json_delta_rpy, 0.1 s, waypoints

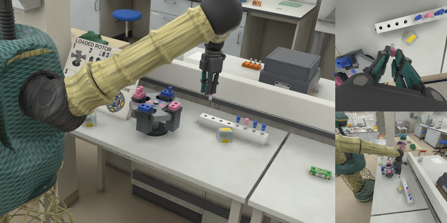R 744 -274 213, 1 0 -100, -30 -95 0, 15. Base. Camera -518 -1110 881, 68 56 -46, 66 -74 7

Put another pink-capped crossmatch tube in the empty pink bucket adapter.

{"arm": {"position": {"x": -22.5, "y": 14.7, "z": 12.2}, "rotation": {"roll": 0.2, "pitch": 0.6, "yaw": 5.5}, "grip": 0.09}, "base": {"forward": -0.2, "left": 0.0, "turn_left": 0.1}}
